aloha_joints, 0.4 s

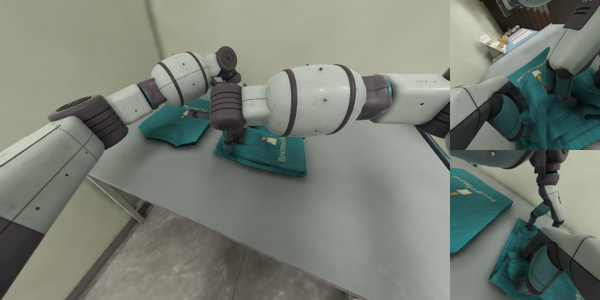R joints 128 31 -97 122 54 -99 111, 676 -14 825, 0 0 -100, 93 -37 0, 50, tips 21 23 154, 30 94 155, 6 93 154. L joints 115 20 -74 71 107 -77 -58, 817 -71 832, 0 0 -100, 26 97 0, 35, tips 22 -35 153, 30 -91 154, 6 -89 154. Torso joints 273. Base. Head 2 46. Camera 260 3 1223, 70 3 -72, 4 -100 0
[2.011, 0.350, -1.288, 1.247, 1.866, -1.351, -1.004, 0.29, 0.022, -0.035, 0.153, 0.030, -0.091, 0.154, 0.006, -0.089, 0.154, 2.241, 0.549, -1.685, 2.126, 0.945, -1.719, 1.944, 0.42, 0.021, 0.023, 0.154, 0.030, 0.094, 0.155, 0.006, 0.093, 0.154, 0.273, 0.000, 0.000, 0.000, 0.039, 0.800]

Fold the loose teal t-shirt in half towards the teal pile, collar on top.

[2.009, 0.355, -1.285, 1.244, 1.867, -1.356, -1.011, 0.30, 0.022, -0.036, 0.153, 0.030, -0.091, 0.154, 0.006, -0.089, 0.154, 2.239, 0.547, -1.683, 2.133, 0.946, -1.725, 1.952, 0.42, 0.021, 0.023, 0.153, 0.030, 0.093, 0.155, 0.006, 0.093, 0.154, 0.273, 0.000, 0.000, 0.001, 0.040, 0.800]
